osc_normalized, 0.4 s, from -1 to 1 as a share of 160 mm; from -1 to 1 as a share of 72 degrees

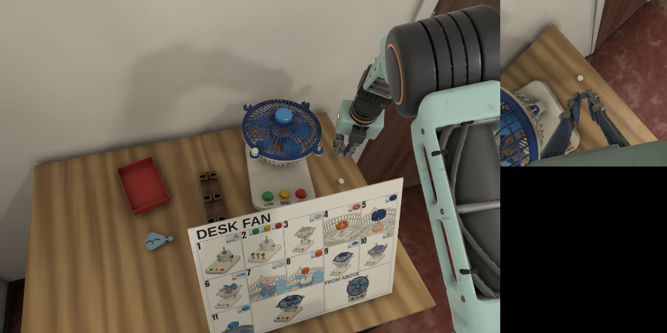R 631 -159 87, 19 -8 -98, -39 -92 0, 16. Base. Camera 124 242 807, 56 -16 -81, -21 -98 4

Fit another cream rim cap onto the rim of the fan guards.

[0.251, 0.172, 0.516, 0.002, -0.006, -0.126, 1.00, 0.000, 0.000, 0.000]
